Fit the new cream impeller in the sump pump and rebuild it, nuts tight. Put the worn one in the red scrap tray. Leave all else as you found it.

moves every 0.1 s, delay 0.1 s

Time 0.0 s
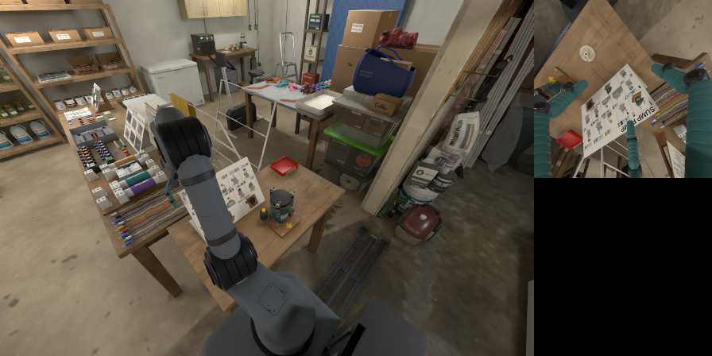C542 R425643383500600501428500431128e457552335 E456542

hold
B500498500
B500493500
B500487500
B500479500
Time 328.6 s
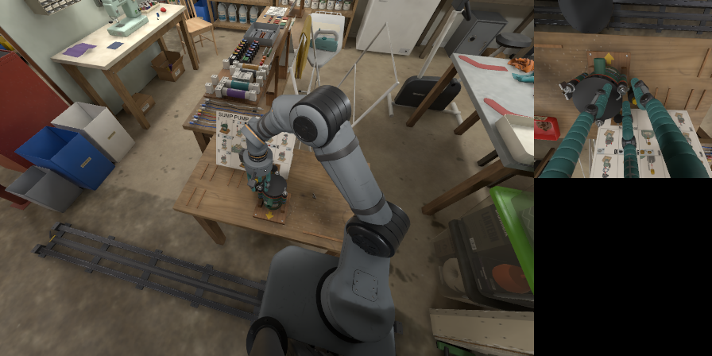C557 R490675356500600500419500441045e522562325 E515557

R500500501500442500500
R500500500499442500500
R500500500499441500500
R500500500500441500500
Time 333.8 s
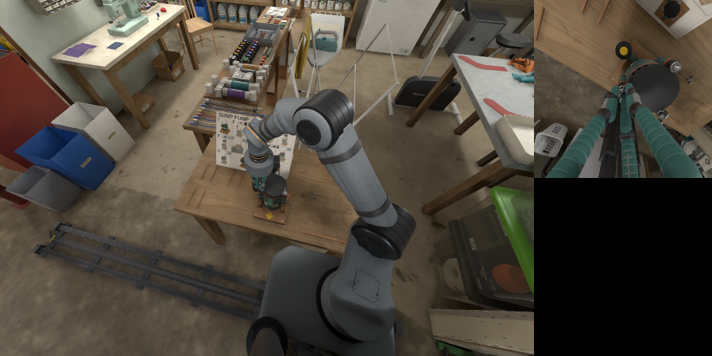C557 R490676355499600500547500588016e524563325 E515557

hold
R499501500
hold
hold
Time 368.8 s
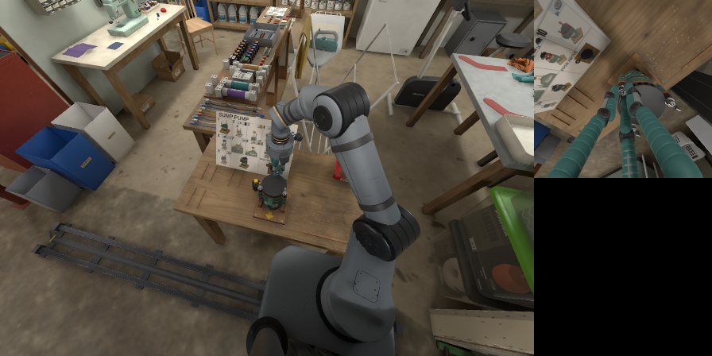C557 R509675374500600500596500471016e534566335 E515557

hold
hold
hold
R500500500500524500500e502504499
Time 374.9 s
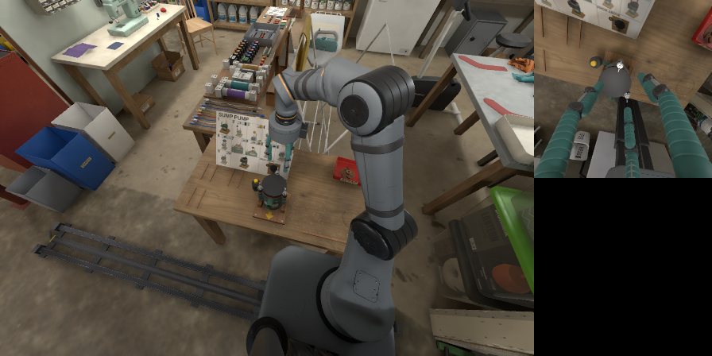C557 R511647368500600500571500571076e541551322 E515557

done
